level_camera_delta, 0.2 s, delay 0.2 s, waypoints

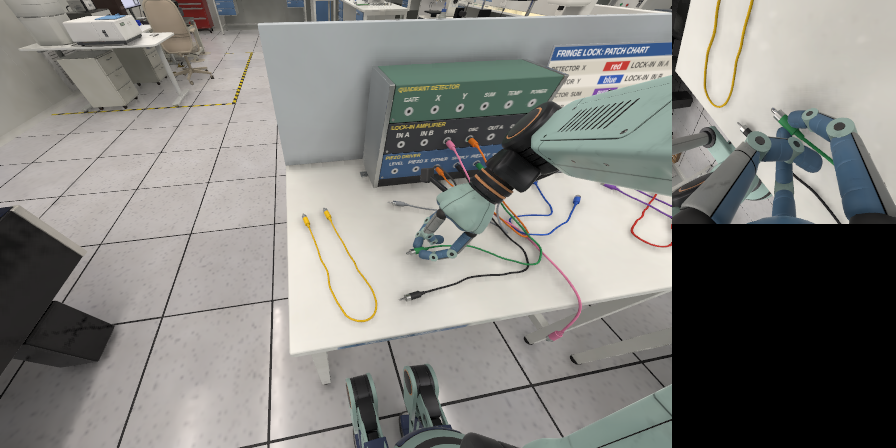R 170 375 264, -50 86 -14, 82 52 24, 21, tips 0 29 108, 11 7 145, -11 7 145. Base. Head -9 49. Camera 1276, 0 75 66, 100 0 0

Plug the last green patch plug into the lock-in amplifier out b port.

R540410530498540492485t500500501i483497491m513499494 B500500500 E499500
